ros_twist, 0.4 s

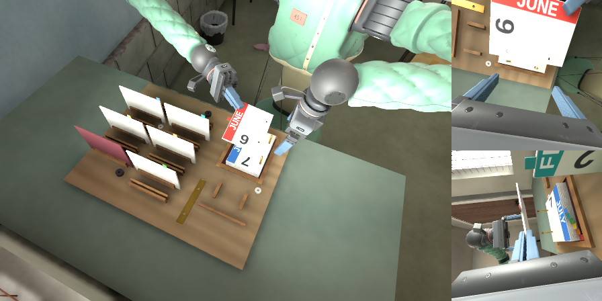R 649 16 973, 41 91 -9, 9 -14 -99, 3. L 660 174 979, 5 -23 -97, -98 -19 0, 110. Base. Camera 1087 260 1530, -45 -29 -85, -57 82 2

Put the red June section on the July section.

right_twist: {linear: {x: -0.003, y: 0.055, z: -0.070}, angular: {x: 0.10, y: 0.13, z: -0.11}}
right_gripper: {position: 0.000}
left_twist: {linear: {x: 0.000, y: 0.002, z: -0.001}, angular: {x: 0.00, y: 0.00, z: 0.00}}
left_gripper: {position: 0.110}
cmd_vel: {linear: {x: 0.000, y: 0.000}, angular: {z: -0.002}}
